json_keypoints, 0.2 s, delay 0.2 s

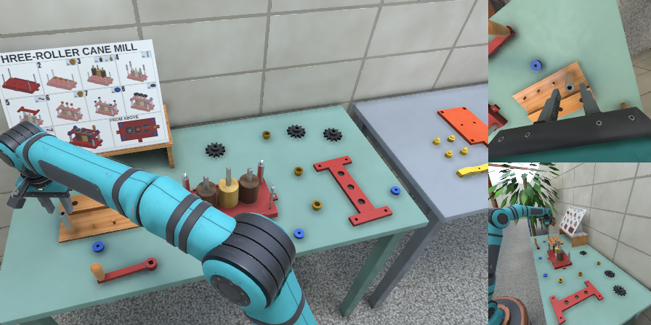R 835 280 117, 0 0 -100, 64 77 0, 37. Camera 127 289 869, 51 -47 -72, -65 -76 4
{"arm": {"points": [834.5, 280.3, 237.2, 816.6, 258.3, 117.2, 853.0, 301.7, 117.2]}}

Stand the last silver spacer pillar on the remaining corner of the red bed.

{"arm": {"points": [834.9, 280.2, 217.7, 816.9, 258.4, 97.7, 853.3, 301.8, 97.8]}}
